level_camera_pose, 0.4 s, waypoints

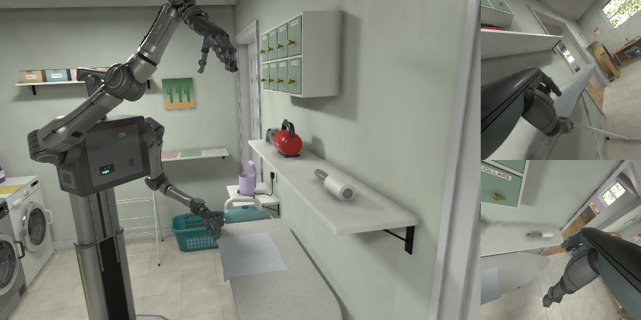R -74 -23 1076, 0 100 0, 81 0 -58, 114, tips 18 -13 147, 25 124 148, 5 125 149, -15 125 145, -33 123 122. L -161 808 1529, 39 74 -55, -44 67 60, 41, tips 18 -15 148, 18 -97 149, 7 -52 88, -12 -48 79, -26 -47 71. Camera 1710, -1 26 97, 100 5 0
R481494519500600500581500442114t500500500i500500500m500500500r500500500l500500500 L460702632539574445456567560041t500500500i500500500m500500500r500500500l500500500

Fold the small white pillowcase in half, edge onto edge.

L460708633541571443458570557041m500500501l500501499
